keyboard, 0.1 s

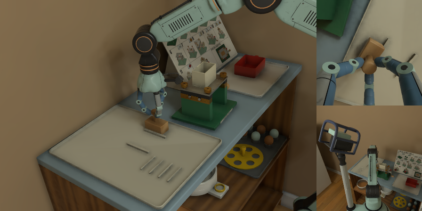R -68 634 1016, 1 100 0, -62 0 -78, 22, tips 0 -20 146, 17 9 147, -16 9 147. Base. Camera 713, -5 52 86, 100 9 0

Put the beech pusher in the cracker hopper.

> r3 x15
